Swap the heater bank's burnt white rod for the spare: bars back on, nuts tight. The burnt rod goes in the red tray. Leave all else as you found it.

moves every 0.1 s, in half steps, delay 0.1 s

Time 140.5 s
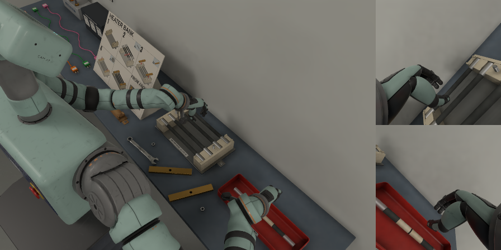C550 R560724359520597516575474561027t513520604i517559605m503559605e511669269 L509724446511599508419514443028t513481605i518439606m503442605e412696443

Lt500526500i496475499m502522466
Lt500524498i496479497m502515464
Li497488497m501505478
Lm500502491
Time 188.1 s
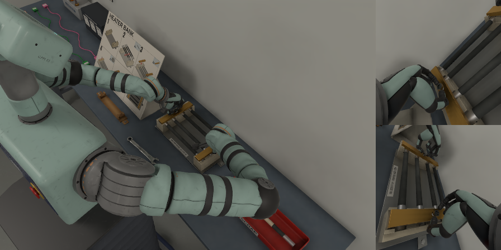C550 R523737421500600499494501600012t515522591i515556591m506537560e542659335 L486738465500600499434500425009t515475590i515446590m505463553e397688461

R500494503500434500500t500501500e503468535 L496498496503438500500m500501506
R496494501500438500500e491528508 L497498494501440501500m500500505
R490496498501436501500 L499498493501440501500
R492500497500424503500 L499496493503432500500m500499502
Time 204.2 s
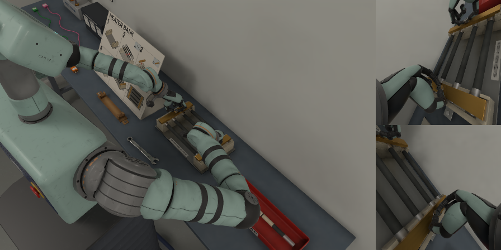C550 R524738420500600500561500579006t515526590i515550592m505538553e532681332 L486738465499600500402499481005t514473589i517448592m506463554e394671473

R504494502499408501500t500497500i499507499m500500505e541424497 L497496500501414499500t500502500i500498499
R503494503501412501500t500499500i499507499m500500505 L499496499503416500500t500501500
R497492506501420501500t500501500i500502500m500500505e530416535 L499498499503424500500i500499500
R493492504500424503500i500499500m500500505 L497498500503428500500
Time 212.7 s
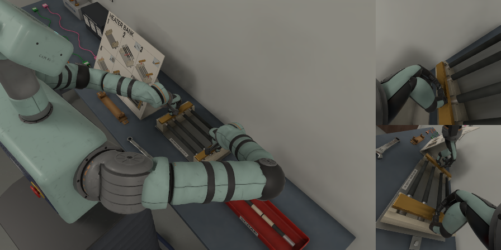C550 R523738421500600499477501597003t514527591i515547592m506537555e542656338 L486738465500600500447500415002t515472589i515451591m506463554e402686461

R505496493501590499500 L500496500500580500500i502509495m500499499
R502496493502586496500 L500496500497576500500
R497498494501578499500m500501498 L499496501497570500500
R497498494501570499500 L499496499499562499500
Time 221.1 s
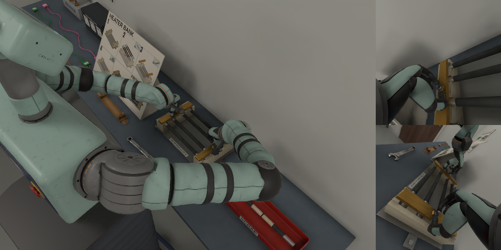C550 R523738421501600499440501580011t515523591i514556591m505537561e540662340 L486738464500600499482499402010t514476590i515444592m505463559e409689454

R499500499501416501500m500500501 L499498499501420501500
R499498501500428500500 L499498499501434501500
R497498500499450499500 L499496499503454500500
R497498500499478499500 L496496498503476500500
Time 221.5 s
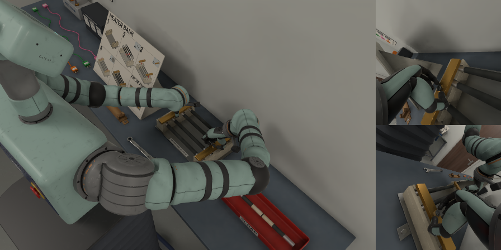C550 R523738421499600501406499535010t515523591i514556591m505536562e536666350 L486738464500600499533499406010t514477591i515444592m505464562e420693441

R496496498499494499500
hold
L496498498500500500500
Rt500505500i500496501 Lt500496500i500505500
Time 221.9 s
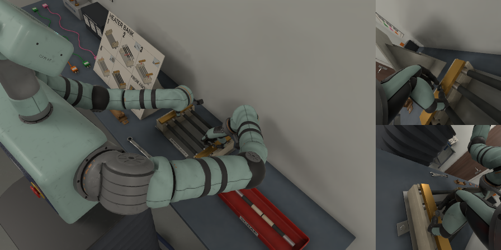C550 R523738421500600500404500529010t515523591i514556591m505536562e535666351 L486738464500600500539500408010t514477591i515444592m505464562e420693440

R499500501500502500500 Lt500495500
Ri501495500 L497496500500502500500i500505500e501494510
Rt500499500i501495500 Lt501499500i501505500
R497498500499504499500t500497500i501495500 L497498500500502500500t501503500i501505500
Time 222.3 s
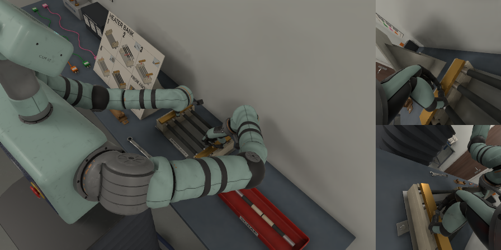C550 R523738421500600500404500529005t515527591i515551592m505536562e535667351 L486738464500600500539500408004t514473591i515449592m505464562e420693441

R497498500500510500500i501495500 L497498500500508500500t500502499i500501499
R499498499500516500500t500502499i500498499 L499498499500516500500t500497497i500503497m500500499
R500498497500526500500t501506497i501495496m500500498 L499498499500524500500t500493496i501506495m500500497
R500496497500538500500t501510496i501493495m500500497 L499498499499534499500t500495498i501505498
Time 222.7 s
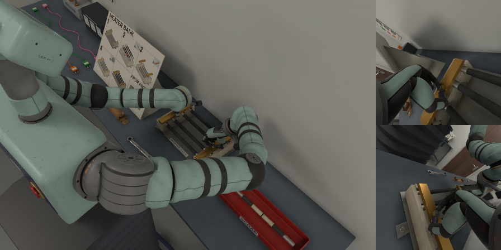C550 R522738421500600500407500536005t515524591i516548592m505536562e536667350 L486738464500600500533500405005t515475590i515451591m505464562e419693443

R499496499501548499500 L499498499499544499500t500497500i500504499m500500497
R499494499501560499500t501509497i501492496m500500497e517480462 L497498500500554500500m500500497e462478554
R499492499500570500500m500500497 L497496500500564500500
R499492499500576500500 L497496500499568501500i501504498m500500497
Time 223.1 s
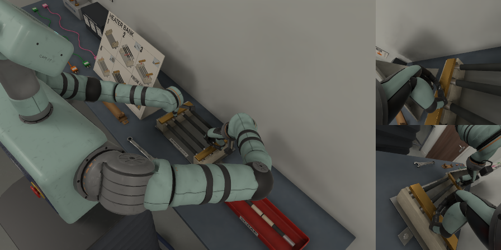C550 R523738421501600499431501572002t514527590i515548591m505537559e540662340 L486738465500600501493501400003t514473590i515451591m505464558e409689455

R501494499501574499500i502491496m500500497 L499496499497566500500
R501492499503568500500e508484485 L499498499499564499500e463462548
R499494496501570501500e493538463 L500496500499568499500t501497498i501506497m500500498
R503496494501582501500m500500498 L500496500497574500500t501496498
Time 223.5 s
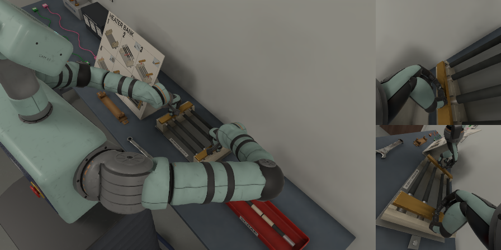C550 R523738421500600499473501596002t514527591i517547592m505537556e542657337 L486738465500600501451500413003t514473590i515450591m505464555e402683463

R503496494501586499500 L500496500497576500500t501495497i501508496m500499498
R500496494502584496500 L500496497499574499500t501494497
R497498494503576497500m500501499 L500496497499568499500t501493497i502509496m500499499
R497498494501568499500 L499496499499562499500
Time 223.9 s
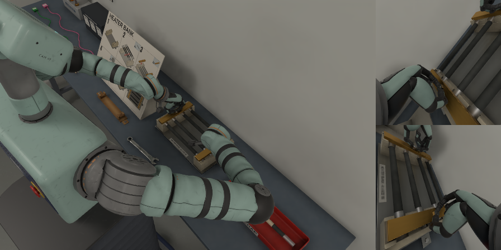C550 R524738421499600499534501594002t514527591i517547592m505537554e537672330 L487738465500600501411500454003t515472589i515451591m505463553e396673471

R497498494499558499500e474540522 L499496499499552499500
R496498496499546499500 L499498496499540501500i501509495
R496498496499530499500 L497498497499526501500
R496498496499514499500 L497496497499512499500
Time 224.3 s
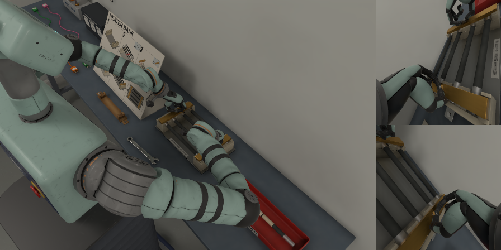C550 R524738420499600500571500570002t514527591i517547592m505538553e531682333 L487738465500600500400500493003t515472589i516451591m505462553e397665475

hold
hold
Rt502507497i500493496 Lt500496498i501507497
R497500497500496500500t501502499i500498499 L496494496500496500500t500499499i500502499
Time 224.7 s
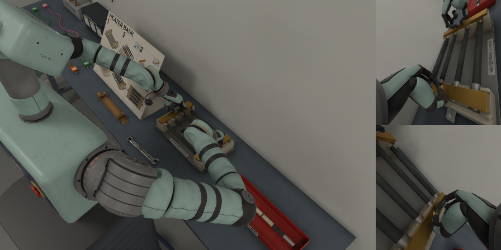C550 R524738420500600500576500565002t514527590i517547592m505538553e530683334 L487738465500600500400500499003t515472590i515451591m505462553e397664476

R497500497500492500500t500499500i500501500 L497494497500492500500t500501500i500499500
R497498497500484500500t500499500 L496496498499486501500t500501500
R499498499500466500500t500498500i500502500 L497496500499470501500t500502500i500499499
R500496500500446500500t500497500i500502500 L499496501501450501500t500503500i500499499
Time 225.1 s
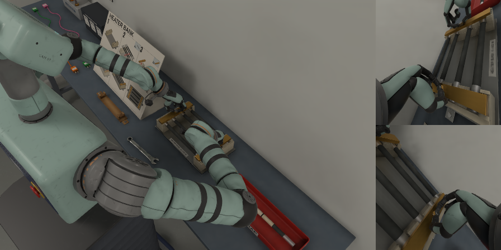C550 R524738420500600500569500573005t514526591i517549592m505538553e532680332 L487738465500600499401500490005t515473590i515448592m505462553e396666475

R503494500500424500500t500494501i500507500m500500501 L497496500501428501500t500504500i500498499e502546479
R504494502499408501500t500497500i499507500m500499505 L497496497501414499500t500502500i500498499
R503492503499412501500t501500500i498505500m500498506e538418517 L497496497501418499500i500498499
R497492506501422501500i497502500m500499506e530414538 L499498499503426500500
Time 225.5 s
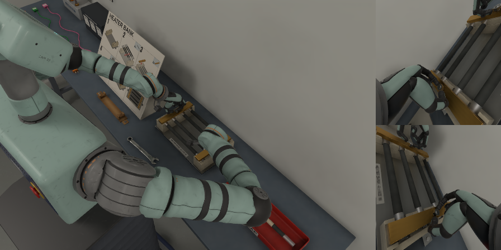C550 R524738420500600499516501599012t514521591i517555592m505537556e540666332 L486738465500600499420499440009t515476590i515446591m505462553e398677469

R494492505500426503500i498500500m500500505 L496500498503430500500i500499500m500501502
R498492504501432501500t500501500i499499500e510442546 L497498497503434500500t500501501i500499501m500501505
R497492503501436499500e496506517 L497498497503438500500m500501506
R490494501500436500500e487544504 L496498496503440500500m500501506
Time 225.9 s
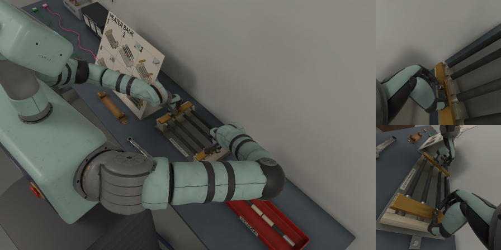C550 R524738422501600500463501593010t515523591i515556592m505536562e542656339 L486738465500600499459499409009t515476590i515445591m505463556e405685461

R489496497500432503500 L497498494501436501500m500500505
R494498497500420503500 L499498496500424500500e555528438
R499502499500414500500 L499498499503420500500
R500500500500428500500 L497498500501432501500
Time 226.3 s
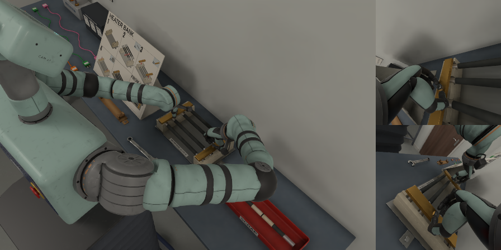C550 R523738421500600500423500564010t515523591i515555592m505536562e539664342 L486738464500600499503499400010t515477590i515445591m505464561e412690452

R497498500500450500500 L497498500501452501500
R496496501499474499500 L496498498503476500500
R497496500
hold
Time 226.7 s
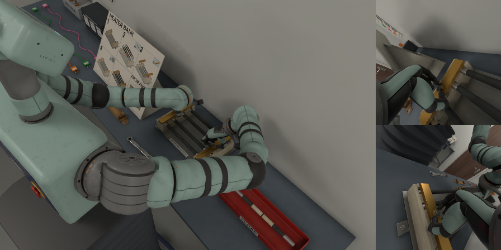C550 R523738421500600500404500529010t515524591i515555592m505536562e535666351 L486738464500600500539500408010t515477590i515445591m505464562e420693442

hold
Rt500503500i500496500 L499496499t500496500i500504500
R497500500500502500500t500504500i500495500 Lt500495500i500505500
Ri501495500 L497496500
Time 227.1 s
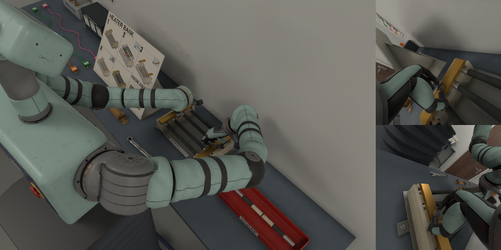C550 R523738421500600500404500529009t515524591i515555592m505536562e535666351 L486738464500600500539500408009t515476590i515445591m505464562e420693442

R499496499500502500500t500503500i501495500 L497496500500502500500i501505500
R497496497500508500500t500498500i501495500 L497498500500506500500t500503500i501505500
R496498498500514500500t500499499i500498499 L497498500500512500500t500500499i500503499
R497498500500522500500t501503497i501496497m500500499 L496498498500522500500t501496497i501505496m500500498
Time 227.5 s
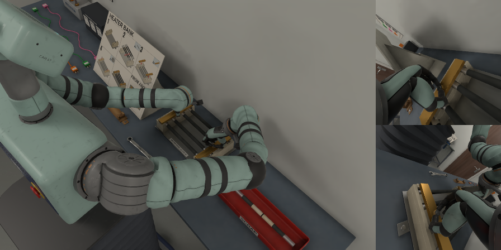C550 R523738421500600500406500534005t514525591i516549592m505536562e536666350 L486738464500600500536500407005t515474591i515450592m505464562e419692443

R499496499500534500500t501509496i501494496m500500497 L497500497500532500500t501494497m500500497e479490533
R500496497500546500500t501509496i501493496e514488465 L499498499500542500500t500497499i500502499
R500494497501556499500t501510496i501492496m500500497 L497496500499552501500t500497500i501504499m500500497
R499494499501566499500m500500497 L497496500499560501500m500500497
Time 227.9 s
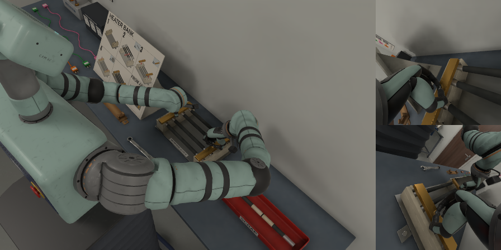C550 R523738421500600500420500560002t514527590i515548591m505536559e539664342 L486738464500600500509500400003t515473589i515450591m505463559e412690452

R497492500500574500500i502491496 L499496501499566499500
R500492500500574500500m500500497 L499498501499566499500m500500497e461462555
R501492499500568500500t502509496 L497498500499564499500t500497499i500505498
R499494499501568501500e498518472 L500496500497564500500m500500498
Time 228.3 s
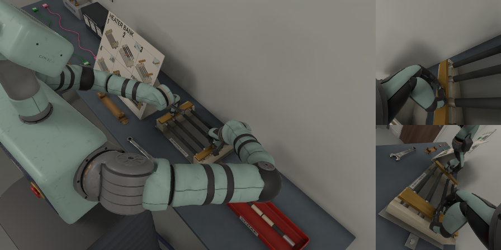C550 R523738421500600499463501593002t514527590i517548592m505537556e542655339 L486738465500600501460501408003t515472590i516450592m505463556e403683463

R499494496503578500500m500500498e481580444 L500496500499572501500t501496498i501506497m500499498
R505494493501588499500 L500496500499578499500t500494498i501506497
R503496494500588497500 L500496500499576499500t501493497i502507496
R497496494502580496500 L499496499499572499500i502508496m500500499
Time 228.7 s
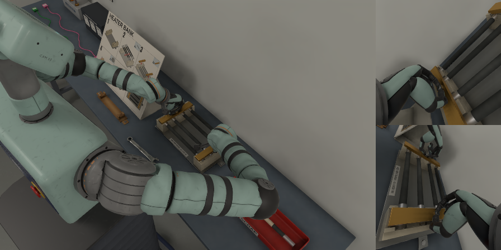C550 R524738421499600499522501598002t515528590i517548592m506537554e537672330 L487738465499600501417500444003t515472590i515451591m505462554e397673471

R496498496503570497500m500501499 L500496500497564500500t501492496i502509495
R496498496501560499500 L499496499497554500500
R497498494499550499500 L499496496499544499500t501493497e514458515
R496498496499536499500 L499496496499532499500
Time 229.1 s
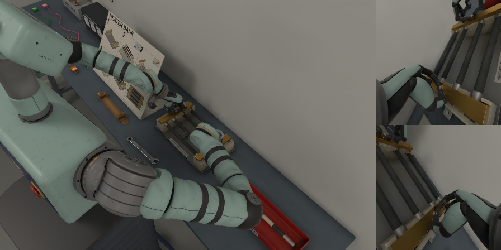C550 R524738420499600501567500575002t514528590i517548592m505537553e531683332 L487738465500600500401500487002t514471590i517451591m505463553e397664475

R497498497499518499500
R497498497499506499500 L497496497500504500500
L497496497
hold
